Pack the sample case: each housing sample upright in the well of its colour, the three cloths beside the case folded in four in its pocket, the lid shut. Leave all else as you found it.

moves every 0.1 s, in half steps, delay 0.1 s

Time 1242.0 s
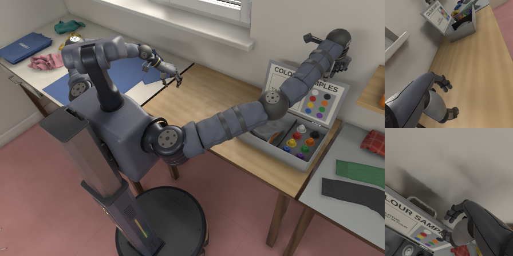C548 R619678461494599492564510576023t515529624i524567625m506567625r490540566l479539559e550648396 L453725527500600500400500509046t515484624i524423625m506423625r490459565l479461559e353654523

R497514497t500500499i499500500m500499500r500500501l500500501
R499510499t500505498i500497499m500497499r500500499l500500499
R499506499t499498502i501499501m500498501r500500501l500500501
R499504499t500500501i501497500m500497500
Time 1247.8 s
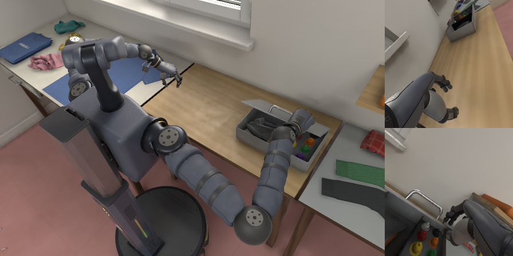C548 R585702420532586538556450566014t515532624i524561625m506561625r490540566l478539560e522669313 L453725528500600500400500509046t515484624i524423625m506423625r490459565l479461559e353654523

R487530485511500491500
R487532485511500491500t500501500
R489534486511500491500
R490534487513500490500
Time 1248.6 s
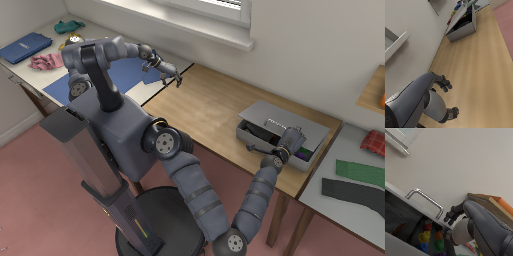C548 R580715415544573551548432556014t515532624i524561625m506561625r490540566l478539560e507691308 L453725527500600500400500509046t515484624i524423625m506423625r490459565l479461559e353654523

R493530493508500491500
R496524496507500493500t501501500
R499520496507500496500
R497512497506500497500
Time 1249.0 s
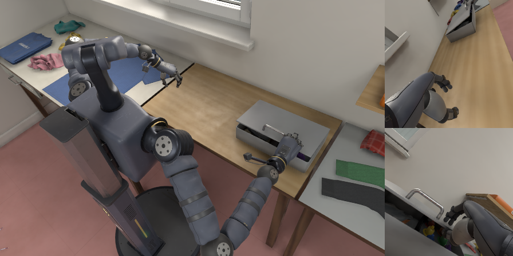C548 R579722414548567556543426551014t515532624i524561625m506561625r490540566l478539560e498704310 L453725527500600500400500509046t515484624i524423625m506423625r490459565l479461559e353654523

R499508499503500497500
Rt500502500
hold
hold
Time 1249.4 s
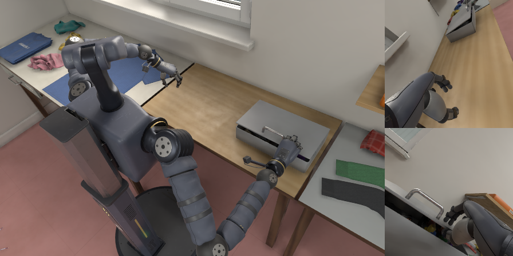C548 R579724413550564558542423549015t515531625i524561625m506561625r490540566l478539560e495708311 L453725527500600500400500509046t515484624i524423625m506423625r490459565l479461559e353654523

R499502499501500499500
R497504497503500497500t500503499
R496504496503500497500
R496504496503500497500
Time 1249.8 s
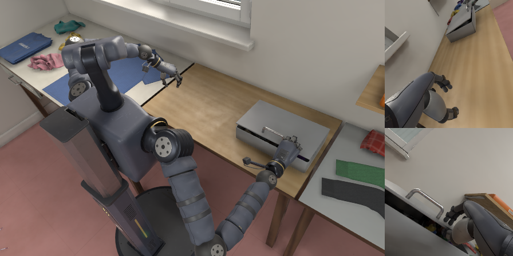C548 R578724413551563559541422548014t515533625i524561625m506561625r490540566l478539560e494709312 L453725528500600500400500509046t515484624i524423625m506423625r490459565l479461559e353654523

R494504494
R496502493t500501500
R496500493
R493500493
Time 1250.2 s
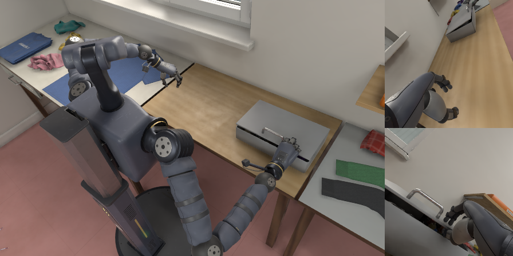C548 R577725412551562560540421547013t515533624i524561625m506561625r490540566l478539560e491711312 L453725528500600500400500509046t515484624i524423625m506423625r490459565l479461559e353654523

R493500493
R493500493t500501499
R494502494
R494502494
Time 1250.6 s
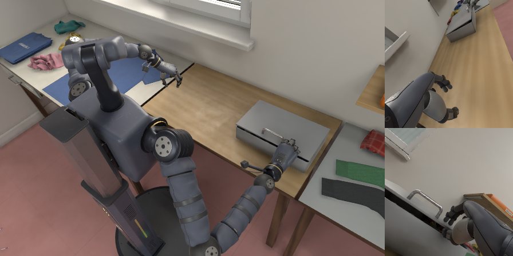C548 R576725410551562560540421547013t515533624i524561625m506561625r490540566l478539560e490710311 L453725528500600500400500509046t515484624i524423625m506423625r490459565l479461559e353654523

R497504494
R497504494
R496506496t500499501
R496506496
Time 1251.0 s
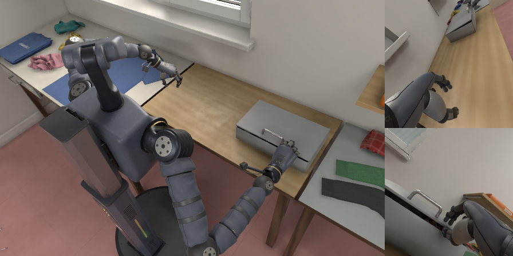C548 R575726409551562560540421547012t515534623i524561625m506561625r490540566l478539560e488710311 L453725527500600500400500509046t515484624i524423625m506423625r490459565l479461559e353654523

R497506497
R499506496
R496506496
R496504496
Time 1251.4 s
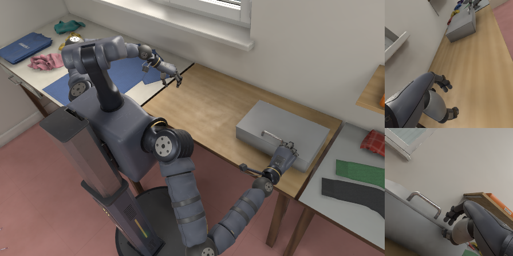C548 R575727409551562560540421547014t515533625i524561625m506561625r490540566l478539560e487711311 L453725528500600500400500509046t515484624i524423625m506423625r490459565l479461559e353654523

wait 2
R500500500
hold
Rt500499500i500501500m500501500 Lt500501500m500499500
R499498499
R496498496t500498500i500502500m500502500 L500498500t500503500i500498500m500497500
R494494492499500501500 L499496499m500498500
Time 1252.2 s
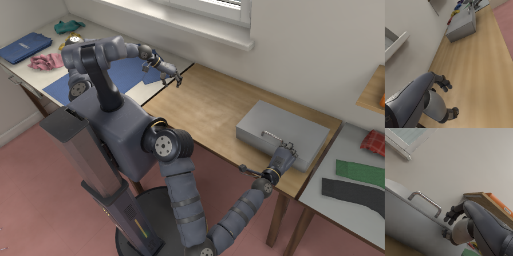C548 R574728408551562560540421547015t515532625i524562625m506562625r490540566l478539560e486710310 L453725528500600500400500509047t515484624i524423625m506422625r490459565l479461559e353654523

R491492489497498503500t500496500i500504500m500504500 L499494499t500504500i500496500m500496500
R489488486494498506500 L497492497
R487486487494500506500t500497500i500503500m500503500 L497492497t500503500i500496500m500497500
R489482489493502507500t500495500i500505500m500505500 L499492499t500503500i500496500m500497500
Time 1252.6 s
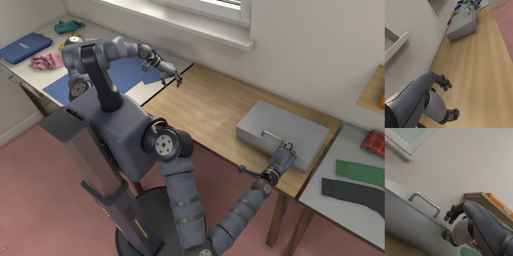C548 R572726405549565558542424550022t515528625i524566625m506566625r490540566l478539560e486704306 L453724527500600500400500509055t515488624i524419625m506418625r490459565l479461559e353654523

R490480490490500507500t500496500i500503500m500503500 L499492499t500503500m500497500
R490478490489500509500t500492500i500508500m500508500 L499492499t500504500i500496500m500496500
R490476493489500509500t500497500i500503500m500503500 L499492496t500504500
R491476494492500509500t500491500i500509500m500509500 L499492496t500505500i500496500m500495500
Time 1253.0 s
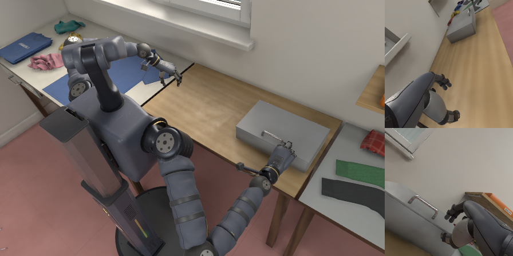C548 R570722403546571554546429554031t515524625i524570625m506570625r490540566l478539560e488695303 L452722527500600500400500509061t515491625i524415625m506415625r490459565l479461559e352654523

R491476494492500509500t500497500i500502500m500502500 L497492497i500497500
R491476494489500509500t500491500i500509500m500509500 L499492499t500505500i500495500m500495500
R491476497487500510500t500497500i500502500m500502500 L499492499t500504500i500496500
R493476499487500510500t500491500i500509500m500509500 L497492497t500505500i500495500m500496500
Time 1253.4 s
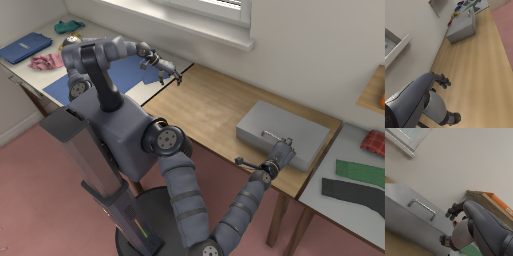C548 R568717402541577548550437559045t515517625i524577625m506577625r490540566l478539560e492682299 L452720526500600500400500509071t515496625i524410625m506410625r490459565l479461559e351653522

R493474499489500509500t500498500i500502500m500502500 L497492497t500504500i500496500m500496500
R493474499489500509500t500491500i500509500m500509500 L499492499t500504500i500496500m500495500
R494474500489500511500t501497500i500503500m500503500 L499492499t500504500i500496500m500495500
R494476500489500511500t501491500i500509500m500509500 L497492497t500504500i500496500m500496500
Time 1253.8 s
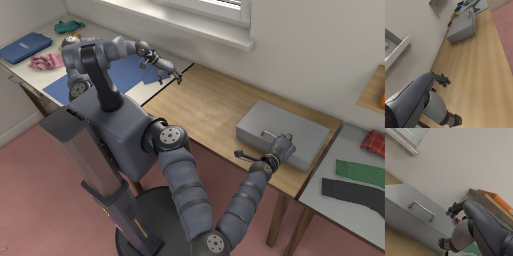C548 R566712401535584541554446564058t514510625i524584625m506584625r490540566l478539560e496666299 L452719526500600500400500509082t515502625i524405626m507405625r490459565l479461559e351653522

R496476501487500510500t500496500i500503500m500503500 L497492497t500504500i500496500m500496500
R496474501489500509500t500491500i500509500m500509500 L497492497t500504500i500497500m500496500
R497474503489500509500t500495500i500504500m500504500 L499492499t500504500i500496500m500496500
R499474501489500509500t500490500i500510500m500510500 L499492499m500496500
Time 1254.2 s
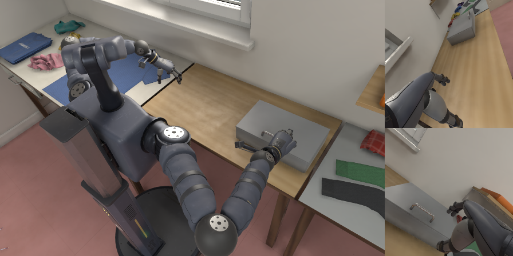C548 R565707401528590534558456568074t515502625i524591626m506591626r490540566l478539560e501649302 L451717525500600500400500509092t515507624i524399625m507400625r490459565l479461559e350652522

R499476504489500509500t500495500i500504500m500505500 L499492499t500503499i500497499m500496500
R499476504492500509500t500491499i500508499m500509500 L497492497i500498499
R499480504493500507500t500496499i500504499 L499494499t500503499i500498499m500498500
R499486504494500506500t500495499i500506499m500506500 L499496499
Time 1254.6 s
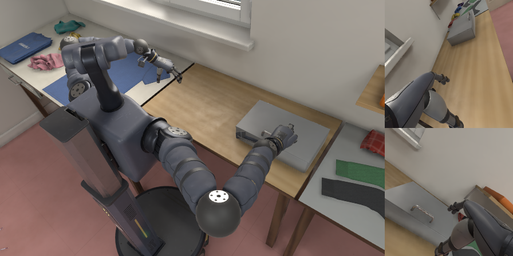C548 R564702401522594526561465571092t515493624i524600626m506600626r490540566l478539560e503633308 L451716525500600500400500509096t515510624i524396625m507395626r490459565l479461559e349652521

R500492503t500497499
R500496500 L500498500
R500498500500500500500
hold
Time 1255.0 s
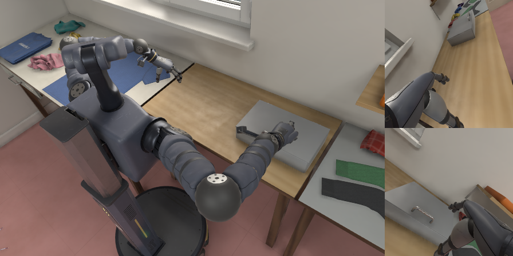C548 R564700402520595524562469572096t515488623i524606624m506606626r490540566l478539560e503626312 L451715525500600500400500509096t515512623i524395624m507394626r490459565l479461559e349652521

R500500500
hold
hold
hold
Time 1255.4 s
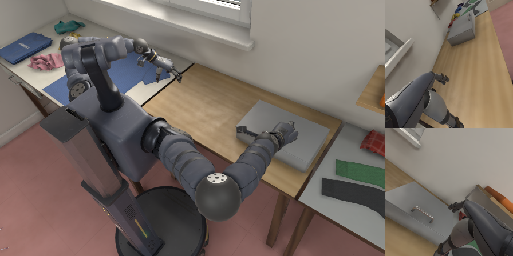C548 R564700402520595524562469572096t515488623i524606624m506606626r490540566l478539560e503626312 L451715525500600500400500509096t515512623i524395624m507394626r490459565l479461559e349652521

hold
hold
hold
hold
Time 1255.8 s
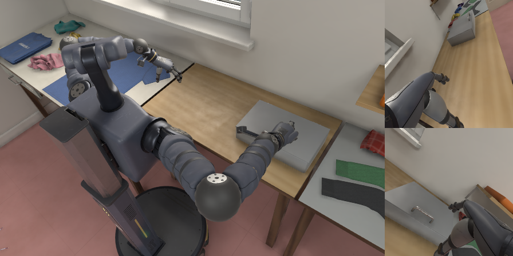C548 R564700402520595524562469572096t515488623i524606624m506606626r490540566l478539560e503626312 L451715525500600500400500509096t515512623i524395624m507394626r490459565l479461559e349652521

hold
hold
hold
hold
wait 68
done
